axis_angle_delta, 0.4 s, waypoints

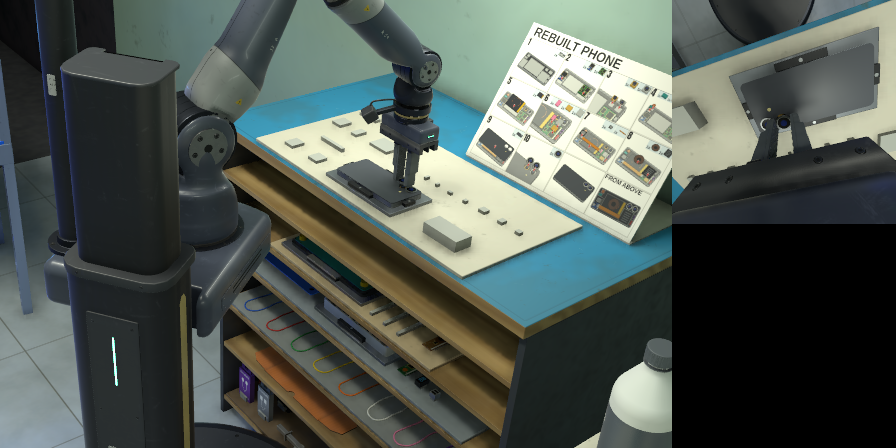R 374 -286 47, 0 1 -100, 57 82 1, 20. Base. Camera -1205 -588 879, 83 23 -51, 29 -95 6

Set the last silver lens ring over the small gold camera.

position: -0.1 -0.1 -0.3; rotation: -0.95 -0.07 0.30 0.1; gripper: 1.4
base: 0.0 0.0 0.0
